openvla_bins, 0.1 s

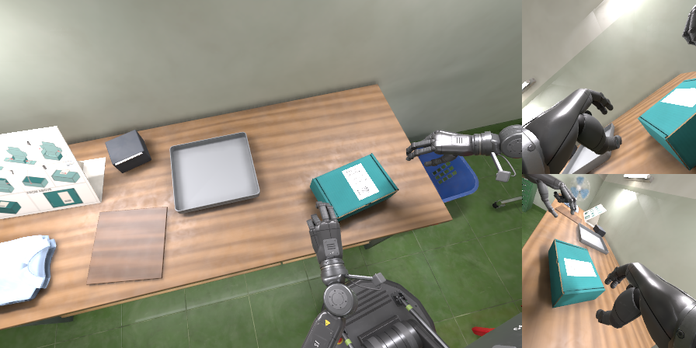R 492 -45 833, -31 32 89, -91 -37 -18, 52, tips 15 13 124, 24 80 126, 7 80 126, -10 41 65, -21 39 59. L 173 123 762, -8 -36 93, 10 93 36, 52, tips 15 -14 124, 24 -80 125, 6 -80 125, -10 -40 66, -22 -40 59. Base. Camera 910, -3 -43 -90

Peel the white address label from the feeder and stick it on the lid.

130 127 128 128 128 128 137 128 128 128 128 128 128 128 128 128 128 128 128 128 128 128 126 128 127 128 128 128 139 128 128 128 128 128 128 128 128 128 128 128 128 129 128 129 128 128 128
